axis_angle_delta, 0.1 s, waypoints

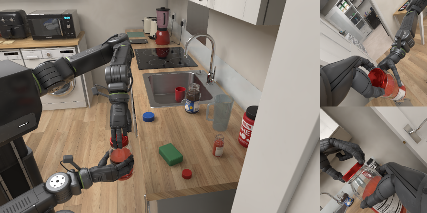R 441 196 157, -21 98 0, 98 21 0, 69, tips 11 -3 105, 17 79 105, 3 79 105, -11 79 102, -23 76 91. L 437 198 224, -1 1 -100, -69 73 1, 52, tips 13 -8 105, 20 -72 106, 5 -73 105, -9 -36 47, -18 -35 43. Camera 875 -180 680, -50 70 -51, 81 58 0

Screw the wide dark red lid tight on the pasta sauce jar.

right position: 0.0 -0.1 0.1; rotation: 0.00 0.01 1.00 12.0; gripper: 5.5; thumb: 0.3 4.3 -0.4; index: 0.1 -2.2 0.0; middle: 0.0 -1.2 -0.1; ring: 0.1 -0.7 0.0; little: 0.0 0.0 0.0
left position: 0.1 0.1 0.2; rotation: -0.03 -0.01 -1.00 29.6; gripper: 3.8; thumb: 0.3 -4.1 -1.2; index: -0.2 2.2 -0.3; middle: 0.0 2.1 -0.6; ring: 0.0 0.0 0.0; little: 0.0 0.0 0.1
